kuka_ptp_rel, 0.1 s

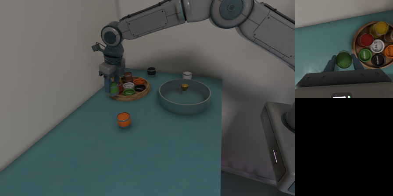R joints -2 54 11 53 -13 60 17, 784 75 962, 24 -2 -97, -7 -100 0, 48. Torso joints 501. Base. Camera 402 565 1294, 34 -76 -55, -92 -38 -5

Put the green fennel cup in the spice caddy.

PTP_REL {A1 1.93, A2 -1.11, A3 0.16, A4 2.13, A5 0.35, A6 -1.08, A7 -1.61}
GRIP(38.5)
